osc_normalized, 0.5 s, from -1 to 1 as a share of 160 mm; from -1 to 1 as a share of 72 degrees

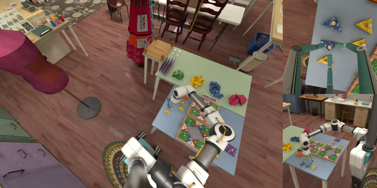R 560 80 43, 0 -1 -100, -7 -100 1, 37, tips 0 -25 200, 22 13 199, -22 12 200. Base. Camera 87 41 1040, 33 31 -89, 68 -73 -1

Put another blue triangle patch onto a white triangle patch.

[-0.005, -0.004, -0.081, 0.000, 0.000, 0.005, 0.79, 0.000, 0.075, 0.000, -0.057, -0.031, 0.007, 0.062, -0.037, 0.000, 0.000, 0.000, 0.000]
